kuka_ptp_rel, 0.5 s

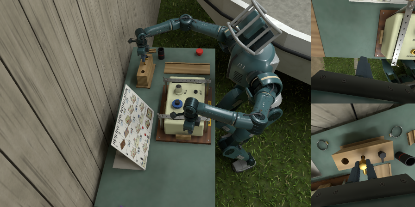R joints 100 40 -105 49 -79 89 30, 597 -397 170, 0 0 -100, -38 -92 0, 19. L joints 120 53 -106 84 -73 100 0, 491 331 291, -1 0 -100, -51 -86 0, 0. Torso joints 307. Base. Camera 761 1151 1593, -8 -62 -78, -97 22 -8

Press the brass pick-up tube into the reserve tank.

R: PTP_REL {A1 9.18, A2 -3.48, A3 2.03, A4 -4.05, A5 0.36, A6 11.25, A7 -0.19}
R: GRIP(0.0)
L: GRIP(0.1)
